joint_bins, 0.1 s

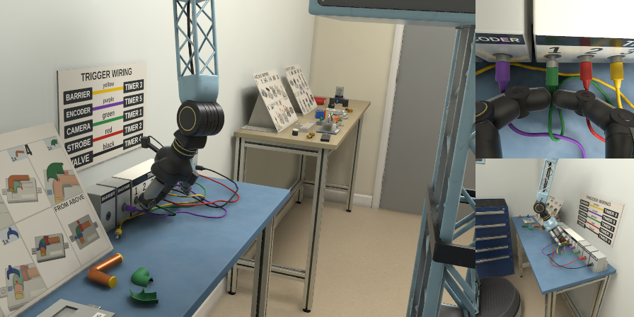R joints 26 80 5 113 -1 -43 68, 602 -196 899, 49 -14 -86, -9 -99 11, 0, tips 0 -16 157, 30 124 158, 0 7 159, -30 123 159. Torso joints 913. Camera 48 921 1350, 28 -93 -25, -95 -30 6

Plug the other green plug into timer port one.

128 128 128 128 128 128 128 0 128 133 125 128 126 129 128 122 124 128 127 129 128
